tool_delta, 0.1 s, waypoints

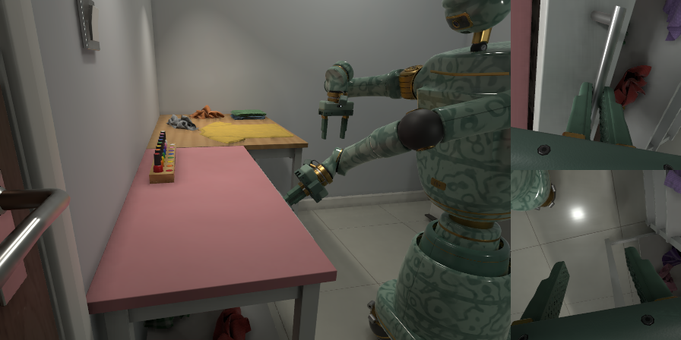R 285 235 1107, 0 100 0, -98 0 -22, 60. L 104 400 885, -79 59 -17, 58 81 13, 10. Base. Camera 1132, 1 32 95, 100 -2 0

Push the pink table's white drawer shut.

R500501501501501500500 L499488513501500500496 B499500500
